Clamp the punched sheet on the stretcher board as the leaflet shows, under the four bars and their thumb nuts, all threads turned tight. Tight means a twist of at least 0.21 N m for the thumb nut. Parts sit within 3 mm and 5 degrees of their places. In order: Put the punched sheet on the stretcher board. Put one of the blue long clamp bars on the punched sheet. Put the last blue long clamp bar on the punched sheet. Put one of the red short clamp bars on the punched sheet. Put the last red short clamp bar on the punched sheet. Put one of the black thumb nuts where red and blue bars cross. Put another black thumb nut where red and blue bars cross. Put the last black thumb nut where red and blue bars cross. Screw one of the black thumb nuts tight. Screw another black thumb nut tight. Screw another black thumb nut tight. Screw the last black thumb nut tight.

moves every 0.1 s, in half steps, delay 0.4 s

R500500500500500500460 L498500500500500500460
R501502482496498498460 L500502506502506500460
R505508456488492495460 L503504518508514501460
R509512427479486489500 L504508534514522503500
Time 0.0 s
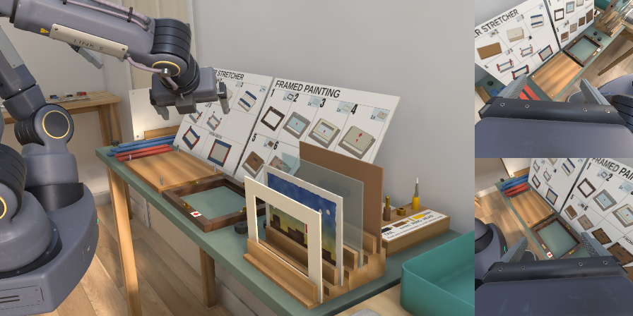C518 R476550474506561579600494497110e406486399 L408533580571568481470505405110e344487516

R513518405471482488460 L505512546518528505460
R515520393469482486460 L505514550520532505460
R516520389467482486467 L506514552520532505460
R516520389467480486500 L504512552520532505468
R516520389467480486500 L504512552522532504500
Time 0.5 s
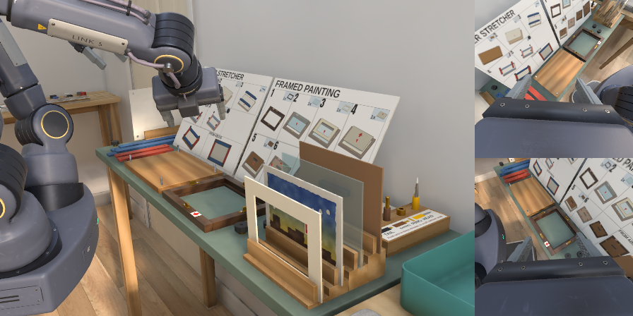C518 R478553461504570571599488506075e405486398 L409535586567571477457512411076e347486525

R518520386467480486500 L504512552524532504500
R518518386467480484500 L504512552524530504500
R516518389467482486500 L501512550522530504500
R516518389467482486500 L502510552524530504500
R518518388467480486500 L502510552524530504500
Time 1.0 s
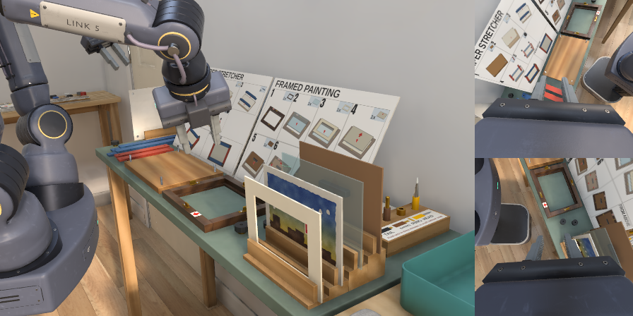C518 R483558431504588548594481528042e405487397 L411538600556578474432526431030e357485541

R518516388467480484500 L501510550524530502500
R518516384465480484500 L500512552524530502500
R518516386467482484500 L500510552526530502500
R520516386467482486500 L499510550526530502500
R520514386467480486500 L499510550526530502500
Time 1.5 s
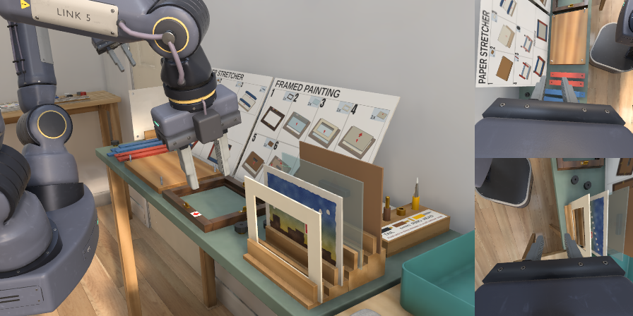C518 R487563402509597522584480550042e406487397 L412541614546586477415535459030e368486551

R520514388467480486500 L501510550526528502500
R518512390467482484500 L501510548526528502500
R518512390467482484500 L501510548526530502500
R517510399471482486500 L499510548526530502500
R516508417475486488500 L501510546526530502500
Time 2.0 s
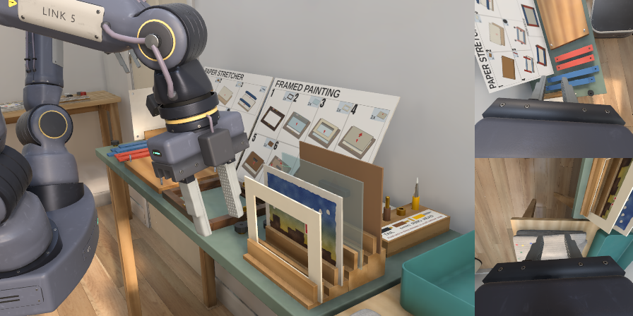C518 R493567373520598496572488568042e409488396 L412544627539591486408538492030e377489558

R511506433481490491500 L501510546526530502500
R507504459488494495500 L501512544526530502500
L501512544526528502500
L503512542526528502500
R498498500500500498500 L503512542526530500500
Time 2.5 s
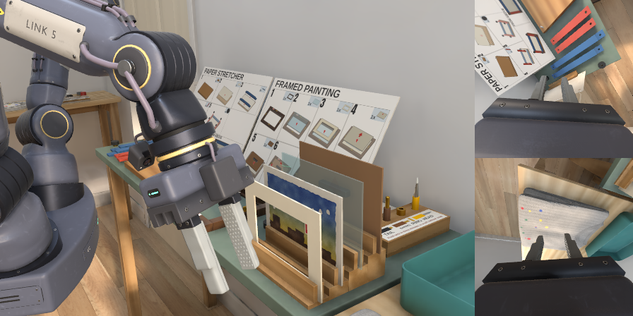C518 R497570349532592477561499580042e412489395 L413547640535594497410534526030e382492564

L503514540526530500500
L503514540526530502500
L502514536524528502500
L504516534526530502500
L506516534526530502500
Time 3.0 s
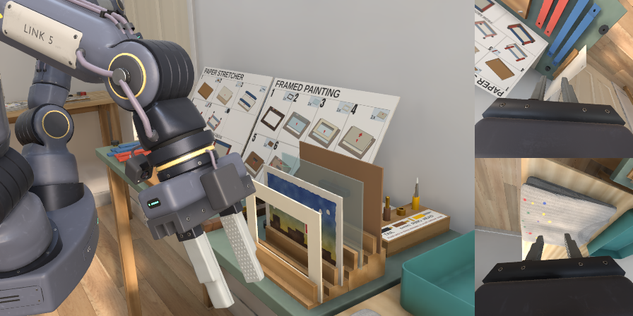C518 R498570347534591475560500580042e412489394 L414551651535593510421523556030e384494568

L506516534526530502500
L506514530522526502500
L504514522518522503500
L503508512512514501500
hold
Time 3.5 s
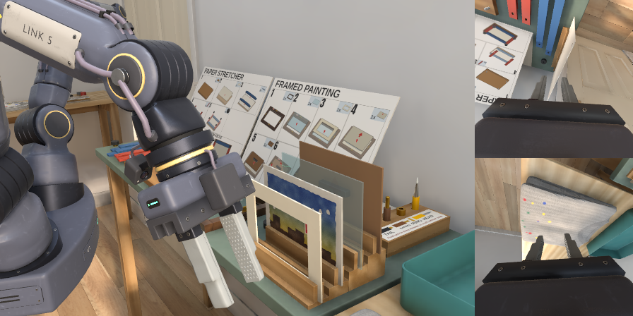C518 R498570347534591475560500580042e412489394 L416555660537591521439506579030e385496571

L498498500
hold
hold
hold
hold
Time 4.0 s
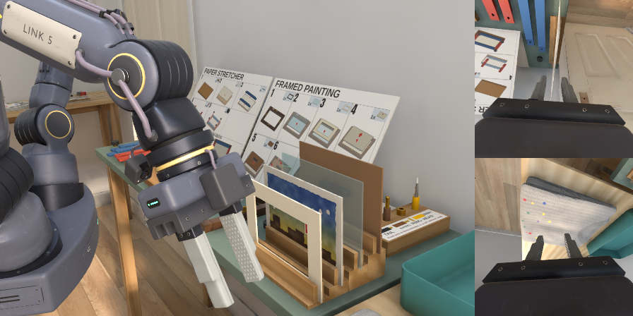C518 R498570347534591475560500580042e412489394 L417557664538589526448498585030e385497572

R496498498 L496496498
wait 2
L498498498
hold
L500500500
L502512502
L506522506502500500500
L511530507
L513532507
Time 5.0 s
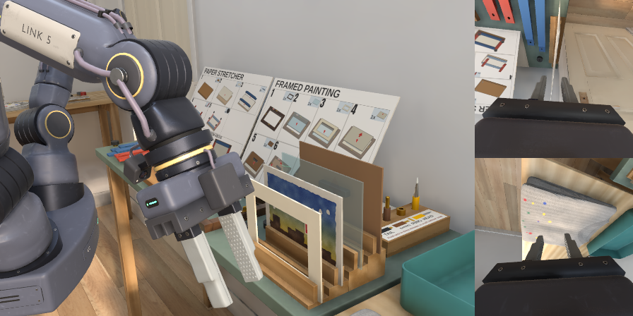C518 R497570347534591475560500580042e412489394 L417557664538589526447498585030e385497572

L513530507
L509526507
L506520506
L504514504
L502508502
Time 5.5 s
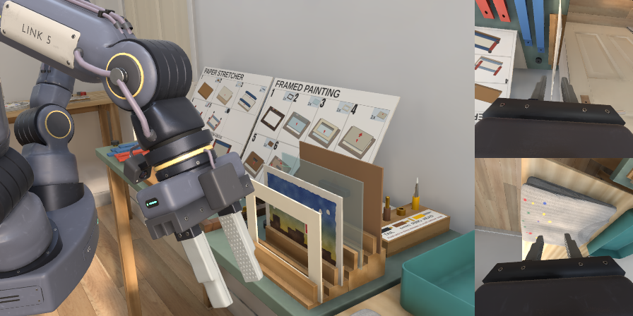C518 R497570347534591475560500580042e412489394 L420565666538589526447497585030e387499574

hold
hold
L498496498500502500470
hold
L498498498500500500500
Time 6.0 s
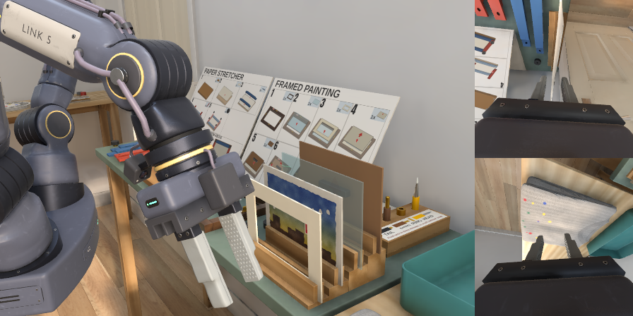C518 R497570347534591475560500580042e412489394 L421568667538589526447497585030e388500576

hold
hold
hold
hold
hold
L498496500
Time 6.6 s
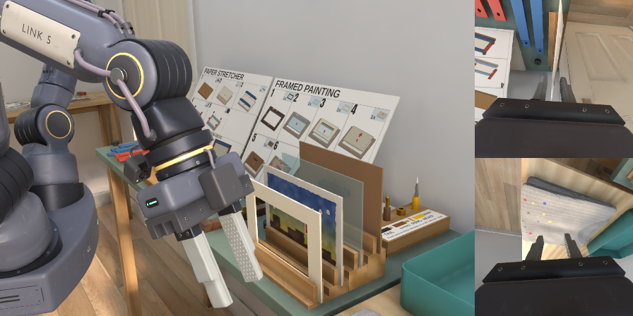C518 R497570347534591475560500580042e412489394 L421568667538589526448497585011e388500576

L498486500
L498472498
L498458498
L498454498
L498458500
L498468498
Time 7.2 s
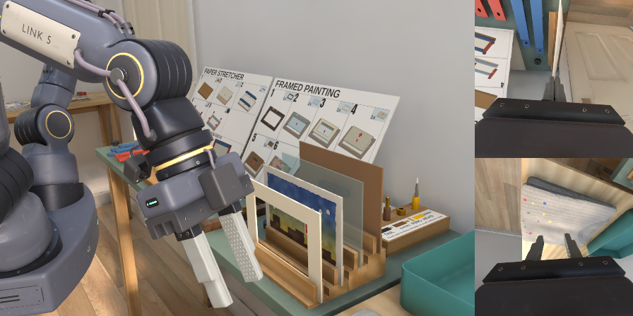C518 R497570347534591475560500580042e412489394 L421567667538589526448497585000e388500575

L498482498
hold
hold
hold
hold
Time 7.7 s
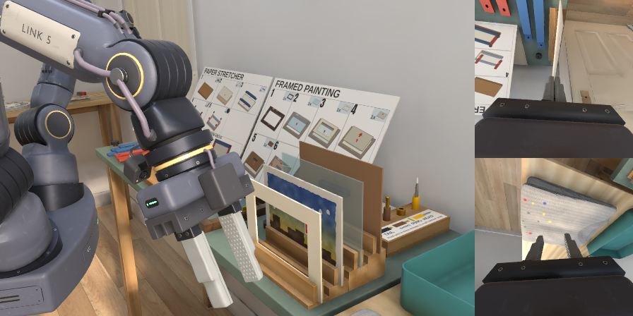C518 R497570347534591475560500580042e412489394 L421557667538589526448497585000e388499574

L503480484500490500500
L509464463498480500500
L520462434498470500500
L524476414498464500500
L524484418498468500500
L516488439498476500500
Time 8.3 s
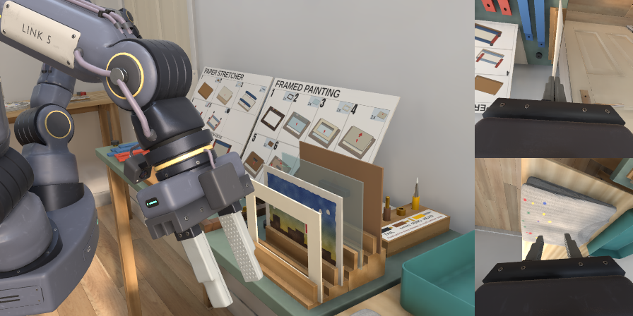C518 R497570347534591475560500580042e412489394 L422555665537589528444498583000e387496570

L510494467498486500500
hold
hold
hold
hold
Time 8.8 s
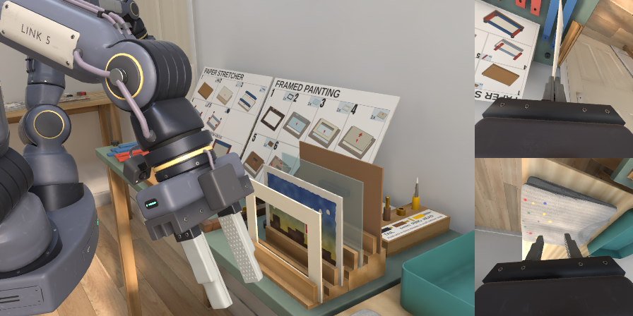C518 R497570347534591475560500580042e412489394 L427550647529589535425499566000e377488557

B500501501
B496505506
B488514517
B478525530
B470535542
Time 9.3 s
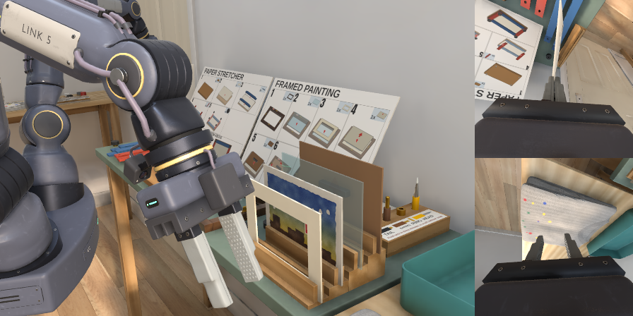C518 R497570347534591475560500580042e412489395 L428550647528590534424499565000e377488557

B464542550
B459546556
B457548558
B458547558
B461544555
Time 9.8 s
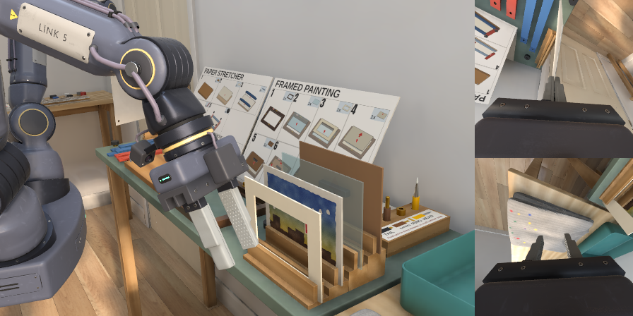C518 R497570374537591479550500587042e406489411 L392550664524590537417499556000e353488568

B465539548
B472533539
B480524528
B489513516
hold
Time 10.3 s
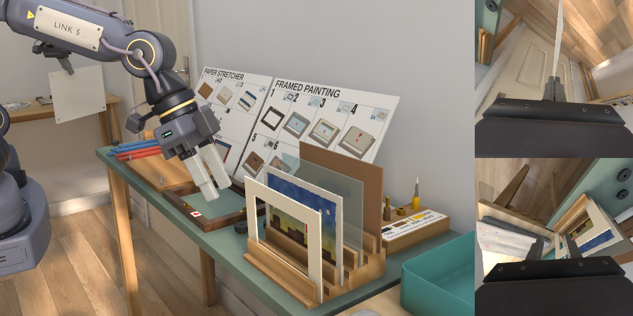C518 R488570420540591486532500595042e392489438 L328550683516590541408499538000e309488581

hold
hold
hold
hold
hold
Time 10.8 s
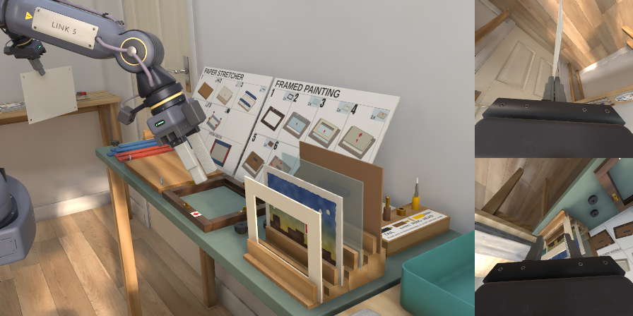C518 R484570432541591489527500596042e387489445 L310550685514590542406499533000e296488583

hold
L511506485503500492500
L526514472509498481500
L543520459512496471500
L557524450512496465500
L575526447511496463500
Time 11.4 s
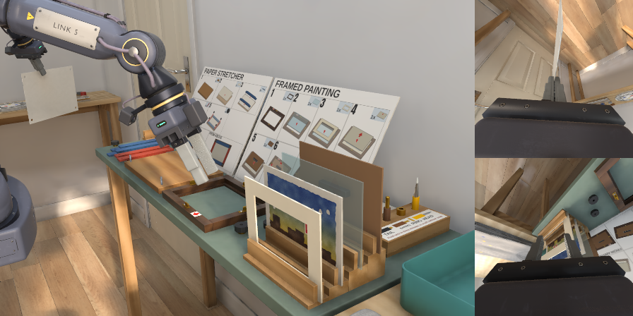C518 R484570432541591489526500596042e387489445 L310550686514589542406499533000e295488582

L586526446511494463500
L596524445510494465500
L598520443506492466500
L596516443504492468500
L598516441502492468500
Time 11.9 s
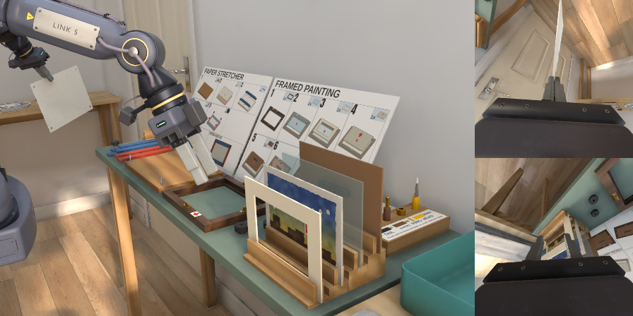C518 R484570432541591489527500596042e387489445 L325556674536578552407522531000e286486571

L596514439500492470500
L592514438496490470500
L592514434496490470500
L588514432494488472500
L585514426494488474500
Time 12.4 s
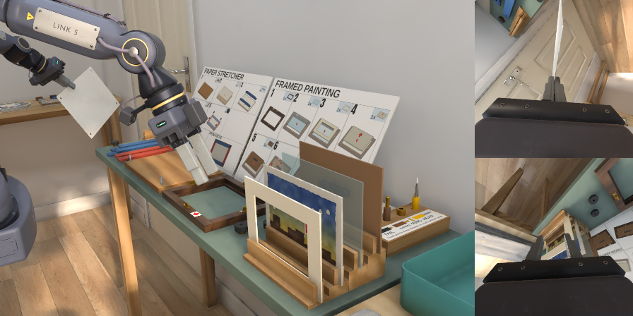C518 R484570432541591489526500596042e387489445 L351562659553562558416547526000e283486569

L583516422492488474500
L579514420492488474500
L577514419492488474500
L573514419492488476500
L570516417492488476500
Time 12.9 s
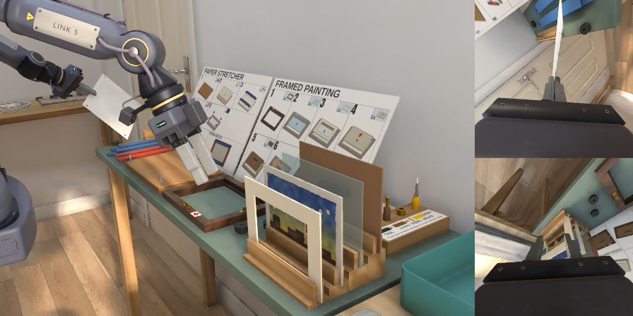C518 R484570432541591489526500596042e387489445 L374566642560551562428568514000e289486575

L568514415492490478500
L564514411494490478500
L560514412496490478500e611520514
L560516410496490478500e619526506
L560516408496490478500
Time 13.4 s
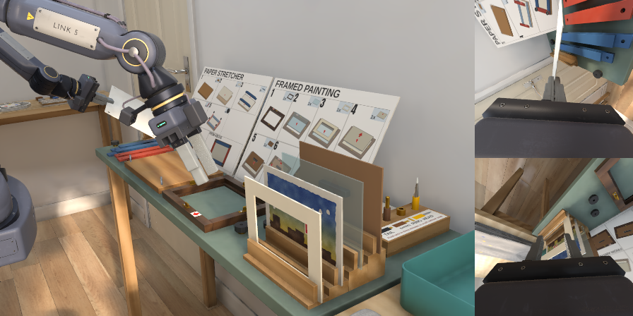C518 R484570432541591489526500596042e387489445 L394571620563542565443582501000e308487584

L556518404498492478500
L550522404499492480500
L546526405501490480500
L544530405501490480500
L540536405503490482500
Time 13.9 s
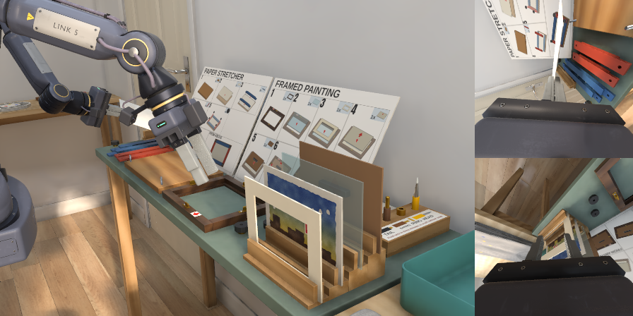C518 R484570432541591489526500596042e387489445 L410575596564533570460591493000e339494582

L538540407505488482500
L534546409507488479500
L532552414509488479500e570576381
L529554422509486481500e549570362
L524546440509488481500e528564378
